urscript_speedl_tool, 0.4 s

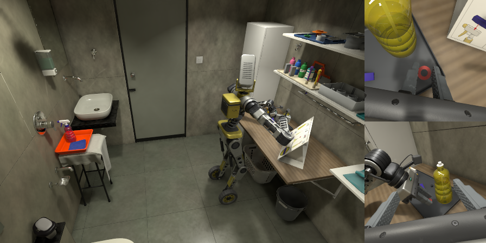R 914 947 1581, 40 23 89, 91 0 -41, 100. L 949 1092 1696, 47 84 -25, -47 0 -89, 24. Base. Camera 2003, 0 54 84, 100 0 0

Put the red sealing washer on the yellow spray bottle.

speedl(in_tool([0.000, 0.000, 0.000, 0.00, 0.00, 0.00]), a=5) # right
rq_move(24) # right
speedl(in_tool([0.144, -0.048, -0.150, 0.19, 0.00, -0.29]), a=5) # left
rq_move(205) # left
set_base([0.000, 0.000, 0.000])
